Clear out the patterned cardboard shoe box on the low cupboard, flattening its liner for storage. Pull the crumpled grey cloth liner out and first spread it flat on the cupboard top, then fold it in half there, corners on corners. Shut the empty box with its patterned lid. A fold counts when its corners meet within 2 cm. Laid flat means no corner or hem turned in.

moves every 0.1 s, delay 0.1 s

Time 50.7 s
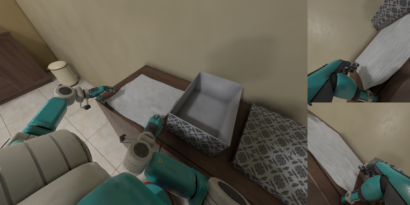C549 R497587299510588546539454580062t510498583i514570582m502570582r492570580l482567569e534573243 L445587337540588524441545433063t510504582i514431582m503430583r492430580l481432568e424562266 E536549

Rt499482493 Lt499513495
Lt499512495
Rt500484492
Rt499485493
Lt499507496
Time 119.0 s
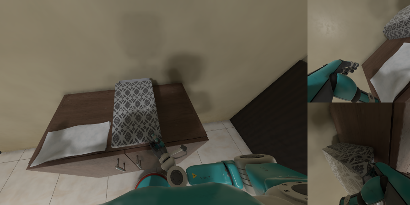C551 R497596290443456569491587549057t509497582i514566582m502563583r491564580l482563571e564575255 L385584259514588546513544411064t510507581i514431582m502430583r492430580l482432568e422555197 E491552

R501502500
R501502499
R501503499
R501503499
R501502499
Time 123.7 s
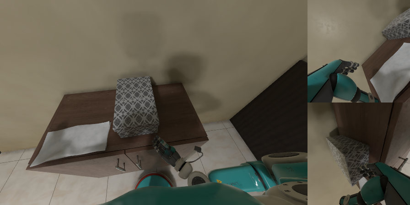C551 R506590280430456556482587546056t510498582i514564583m502564583r491564580l482564570e577564253 L385583259514588546513544411064t510507581i514431582m502430583r492430580l482432568e422554197 E491552

R544495479
R528496487
R511498495
hold
hold
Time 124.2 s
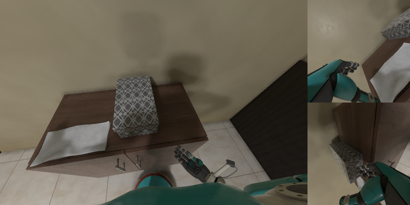C551 R522587272430456556482587546056t510498582i514564583m502564583r491564580l482564570e585551248 L385583259514588546513544411064t510507581i514431582m502430583r492430580l482432568e422554197 E491552

R500500499
hold
hold
hold
hold
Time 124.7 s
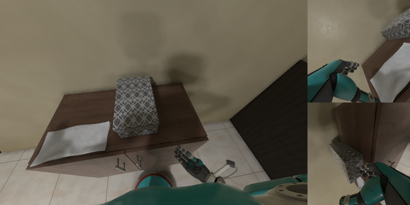C551 R522588272430456556482587546056t510498582i514564583m502564583r491564580l482564570e585552248 L385583259514588546513544411064t510507581i514431582m502430583r492430580l482432568e422554197 E491552

hold
hold
hold
hold
hold
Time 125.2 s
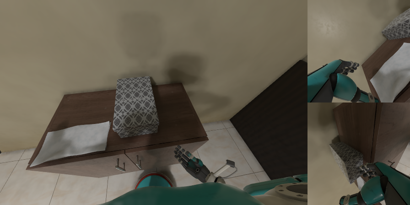C551 R522588272430456556482587546056t510498582i514564583m502564583r491564580l482564570e585552248 L385583259514588546513544411064t510507581i514431582m502430583r492430580l482432568e422554197 E491552

done
